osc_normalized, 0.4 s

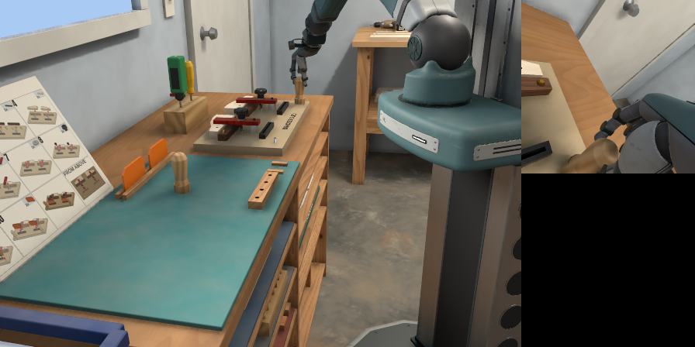R 94 -725 903, 0 -4 -100, 1 -100 4, 10, tips 4 31 125, 27 67 126, 6 44 70. Base. Camera 671 858 1284, -24 -89 -39, -96 27 -3

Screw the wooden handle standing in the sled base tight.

[0.000, 0.000, 0.000, 0.000, 0.000, 0.000, 1.00, 0.024, 0.011, -0.015, -0.024, 0.006, 0.000, 0.000, 0.000, 0.000, 0.000, 0.000, 0.000]
